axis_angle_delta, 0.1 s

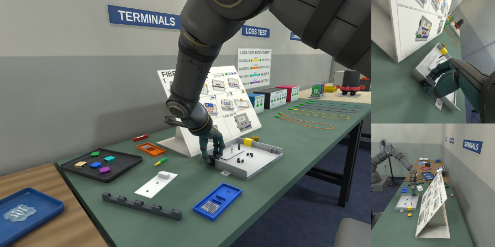R 491 -235 26, -1 -2 -100, -15 -99 2, 24, tips 12 21 104, 19 57 105, 6 58 105. Base. Camera 174 239 292, 63 -73 -27, -76 -65 -5

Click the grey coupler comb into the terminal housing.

position: 0.0 0.0 1.0; gripper: 2.4; thumb: 0.1 0.0 0.0; index: 0.1 0.0 0.0; middle: -0.1 0.0 0.0
